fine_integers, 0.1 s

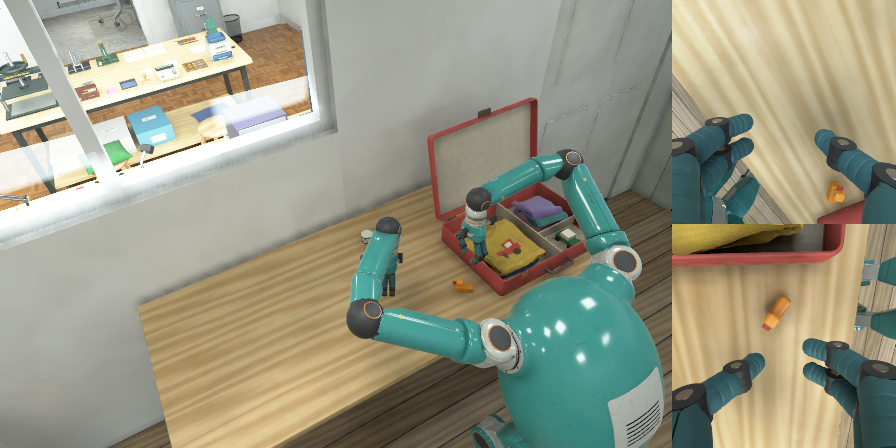R 405 -8 206, 1 0 -100, -100 0 -1, 32, tips 0 -25 145, 12 24 147, -12 24 146. L 445 284 211, 1 0 -100, 82 -57 1, 52, tips 0 35 145, 12 -34 147, -12 -34 147. Base. Camera -348 809 1334, 67 -31 -67, -49 -87 -9
40504,-832,20570,-22123,22174,-78,3190,0,-2512,14514,1152,2383,14670,-1152,2392,14630,44520,28380,21141,27794,14591,168,5232,0,3532,14548,1151,-3414,14669,-1152,-3406,14664,0,0,0

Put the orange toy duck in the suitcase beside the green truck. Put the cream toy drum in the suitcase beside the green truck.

40581,-922,20531,-22120,22171,-56,3209,0,-2544,14505,1151,2374,14675,-1151,2411,14608,44597,28287,21130,27807,14597,167,5253,0,3487,14551,1151,-3395,14672,-1151,-3441,14669,16,119,-31
